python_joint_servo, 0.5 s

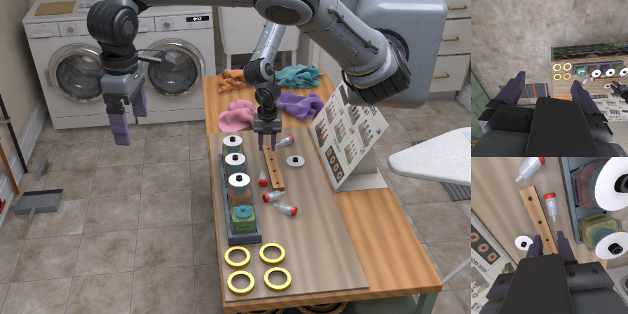R joints 71 42 -114 114 -61 -28 60, 320 -197 142, 1 0 -100, 99 14 1, 32. L joints -34 147 27 78 -78 48 114, 527 419 606, 0 0 -100, 0 -100 0, 94. Torso joints 715. Base. Camera 173 1188 1121, 15 -79 -59, -99 -16 -3
right.servo_j([1.242, 0.731, -1.993, 1.990, -1.059, -0.482, 1.050])
right.gripper.move(0.032)
left.servo_j([-0.587, 2.559, 0.472, 1.368, -1.361, 0.832, 1.993])
left.gripper.move(0.094)
torso.move(0.715)
base.move(0.000, 0.000, 0.000)

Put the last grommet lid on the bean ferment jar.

right.servo_j([1.082, 0.972, -2.158, 2.017, -0.700, -0.629, 0.580])
left.servo_j([-0.589, 2.561, 0.471, 1.365, -1.361, 0.832, 1.992])
